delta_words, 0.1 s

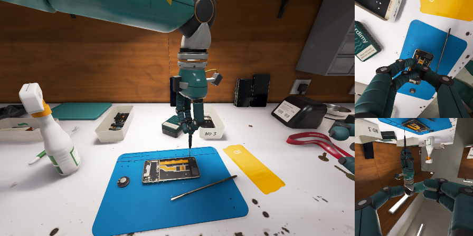R 220 115 142, -87 0 49, -49 1 -87, 33, tips 0 -26 130, 12 25 131, -12 24 131. L 31 185 289, 0 100 0, 42 0 -91, 0, tips 0 9 145, 12 -7 147, -12 3 143. Base. Head -1 29. Camera 1047, 0 48 88, 100 0 0

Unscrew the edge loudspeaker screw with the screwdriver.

R right 0 open 1t500500500i500500500m500500500 L left 1 down 1 near 2 ccw 15t500489495i500517492m500503499 B500500500 E500499
